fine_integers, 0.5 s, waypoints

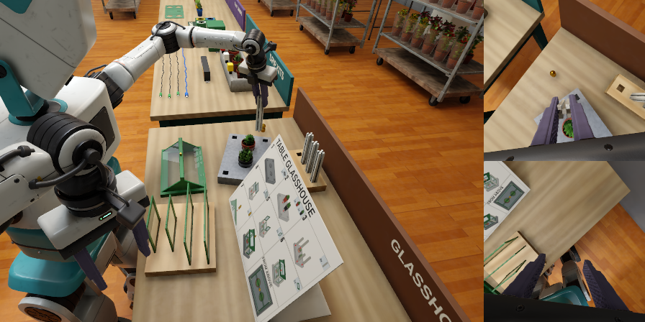R 301 -209 302, 0 0 -100, -57 -82 0, 72. L 485 555 205, 15 27 -95, 89 -46 1, 19. Base. Camera 522 -442 768, -8 75 -66, 99 13 3
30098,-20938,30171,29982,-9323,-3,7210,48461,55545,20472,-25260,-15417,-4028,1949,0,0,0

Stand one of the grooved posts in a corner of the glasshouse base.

30102,-20937,30177,30041,-9195,10,7210,39755,55298,20137,-21932,-19333,-3325,9,1,1,0
